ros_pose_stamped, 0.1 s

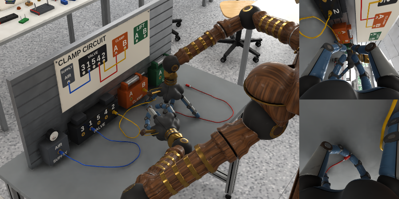R 691 -138 0, 0 -1 -100, 32 -95 0, 8, tips 0 -13 161, 140 0 163, 0 14 161, -144 0 160. L 642 52 147, 87 -48 -9, 35 48 80, 31, tips 0 25 179, 25 0 179, 0 -25 179, -25 0 179. Base. Camera -217 1160 1286, 50 -62 -61, -78 -63 0
right_pose: {position: {x: 0.6906, y: -0.1380, z: -0.0004}, orientation: {x: 0.987, y: 0.162, z: -0.002, w: 0.002}}
right_gripper: {position: 0.0078}
right_thumb: {thumb_x: 0.0000, thumb_y: -0.0134, thumb_z: 0.1613}
right_index: {index_x: 0.1400, index_y: 0.0004, index_z: 0.1629}
right_middle: {middle_x: 0.0005, middle_y: 0.0140, middle_z: 0.1613}
right_ring: {ring_x: -0.1436, ring_y: 0.0004, ring_z: 0.1598}
left_pose: {position: {x: 0.6423, y: 0.0522, z: 0.1468}, orientation: {x: 0.487, y: 0.553, z: 0.144, w: 0.661}}
left_gripper: {position: 0.0307}
left_thumb: {thumb_x: 0.0000, thumb_y: 0.0250, thumb_z: 0.1791}
left_index: {index_x: 0.0252, index_y: 0.0000, index_z: 0.1789}
left_middle: {middle_x: 0.0002, middle_y: -0.0253, middle_z: 0.1787}
left_ring: {ring_x: -0.0247, ring_y: -0.0003, ring_z: 0.1791}
base: {forward: 0.0000, left: 0.0000, turn_left: 0.000}

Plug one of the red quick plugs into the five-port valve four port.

right_pose: {position: {x: 0.6909, y: -0.1382, z: 0.0038}, orientation: {x: 0.987, y: 0.162, z: 0.000, w: 0.002}}
right_gripper: {position: 0.0000}
right_thumb: {thumb_x: 0.0000, thumb_y: -0.0102, thumb_z: 0.1588}
right_index: {index_x: 0.1300, index_y: 0.0004, index_z: 0.1699}
right_middle: {middle_x: 0.0002, middle_y: 0.0083, middle_z: 0.1569}
right_ring: {ring_x: -0.1346, ring_y: 0.0003, ring_z: 0.1668}
left_pose: {position: {x: 0.6426, y: 0.0522, z: 0.1466}, orientation: {x: 0.487, y: 0.553, z: 0.144, w: 0.661}}
left_gripper: {position: 0.0308}
left_thumb: {thumb_x: 0.0000, thumb_y: 0.0251, thumb_z: 0.1791}
left_middle: {middle_x: 0.0002, middle_y: -0.0257, middle_z: 0.1793}
base: {forward: -0.0001, left: 0.0000, turn_left: 0.000}
